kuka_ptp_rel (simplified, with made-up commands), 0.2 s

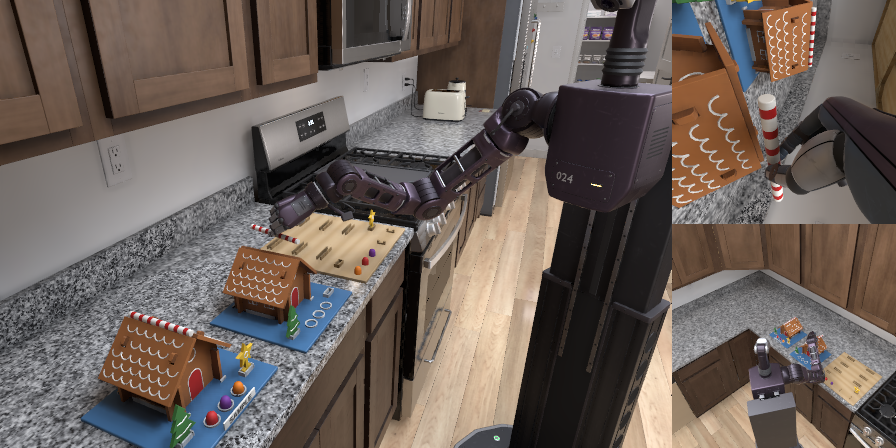R joints 20 35 6 95 14 -62 -42, 562 -448 1102, 29 -70 -65, 93 38 1, 1, tips 13 30 105, 13 49 105, 5 37 53, -8 36 47, -18 35 43. Torso joints 844. Base. Camera 995 408 1544, -53 -75 -41, -81 58 -1

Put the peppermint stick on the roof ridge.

PTP_REL {A1 1.96, A2 0.86, A3 -2.70, A4 -5.19, A5 5.88, A6 4.15, A7 -4.94}
GRIP(0.0)
